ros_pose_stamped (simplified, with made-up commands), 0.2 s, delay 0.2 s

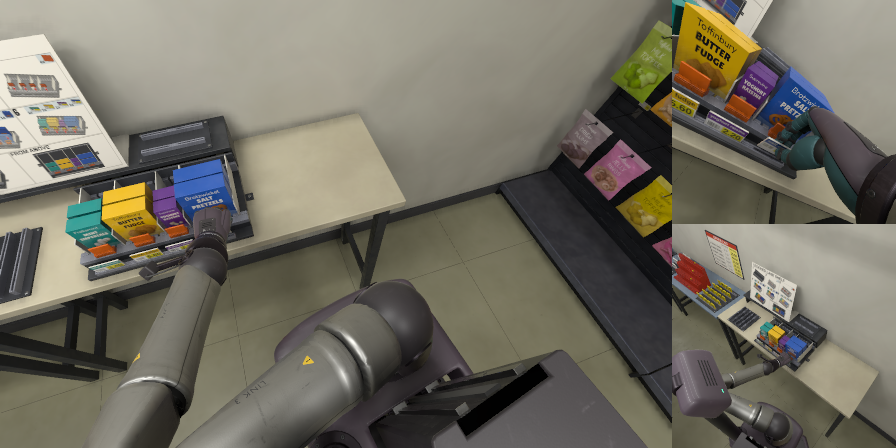R 464 205 37, 32 -6 -95, 92 -20 32, 0, tips 15 41 125, 24 53 126, 6 55 125, -10 43 56, -22 41 51. Base. Camera 1 124 694, 45 -24 -86, -47 -88 0
pose: {position: {x: 0.4636, y: 0.2046, z: 0.0368}, orientation: {x: 0.768, y: 0.619, z: 0.108, w: 0.123}}
gripper: {position: 0.0000}
thumb: {thumb_x: 0.0146, thumb_y: 0.0406, thumb_z: 0.1246}
index: {index_x: 0.0242, index_y: 0.0533, index_z: 0.1258}
middle: {middle_x: 0.0057, middle_y: 0.0547, middle_z: 0.1251}
ring: {ring_x: -0.0103, ring_y: 0.0427, ring_z: 0.0562}
little: {little_x: -0.0218, little_y: 0.0414, little_z: 0.0513}
base: {forward: 0.0000, left: 0.0000, turn_left: 0.000}

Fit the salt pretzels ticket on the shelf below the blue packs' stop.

pose: {position: {x: 0.4688, y: 0.2039, z: 0.0175}, orientation: {x: 0.775, y: 0.611, z: 0.107, w: 0.118}}
gripper: {position: 0.0002}
thumb: {thumb_x: 0.0171, thumb_y: 0.0535, thumb_z: 0.1199}
index: {index_x: 0.0223, index_y: 0.0468, index_z: 0.1237}
middle: {middle_x: 0.0054, middle_y: 0.0492, middle_z: 0.1225}
ring: {ring_x: -0.0107, ring_y: 0.0422, ring_z: 0.0556}
little: {little_x: -0.0210, little_y: 0.0406, little_z: 0.0521}
